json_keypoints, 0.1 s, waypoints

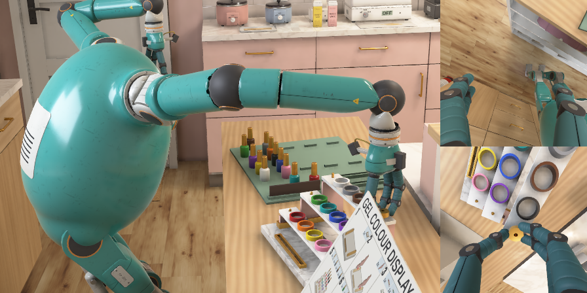R 358 -726 151, 1 0 -100, 94 33 0, 15, tips 0 -15 145, 12 16 146, -12 18 146. L 265 349 218, 0 0 -100, 0 -100 0, 126, tips 0 75 145, 12 -74 147, -12 -74 147. Base. Camera -430 -1718 750, 38 86 -34, 91 -42 -4
{"right": {"points": [357.4, -725.3, 271.1, 341.5, -731.8, 151.1, 374.4, -720.0, 151.2], "thumb": [0.0, -15.2, 145.2], "index": [11.5, 15.7, 146.1], "middle": [-11.5, 18.1, 146.1]}, "left": {"points": [265.0, 349.7, 338.0, 265.0, 276.4, 218.1, 264.9, 422.5, 217.9], "thumb": [0.0, 75.1, 145.4], "index": [11.5, -74.1, 146.5], "middle": [-11.5, -74.1, 146.5]}, "base": [0.0, 0.0, 0.000]}

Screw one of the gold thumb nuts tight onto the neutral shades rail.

{"right": {"points": [356.2, -724.2, 271.0, 345.9, -725.4, 151.0, 366.9, -724.4, 151.0], "thumb": [0.0, -5.4, 141.4], "index": [11.5, 9.1, 144.1], "middle": [-11.5, 8.9, 143.0]}, "left": {"points": [265.0, 349.8, 338.3, 265.0, 276.6, 218.4, 264.9, 422.7, 218.1]}, "base": [-0.1, -0.3, 0.000]}
